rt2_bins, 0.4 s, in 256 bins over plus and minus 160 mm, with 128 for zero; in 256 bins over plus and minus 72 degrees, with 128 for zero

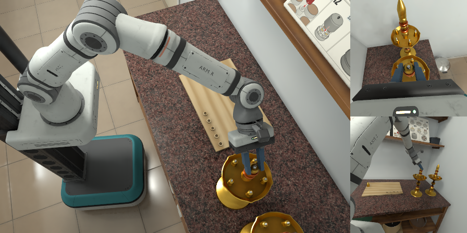R 679 -321 318, 14 -65 -74, -98 -21 1, 28. Base. Camera 456 -515 1060, 2 45 -89, 100 -8 -2

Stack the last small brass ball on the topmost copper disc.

0 128 128 126 128 128 128 214 128 128 128
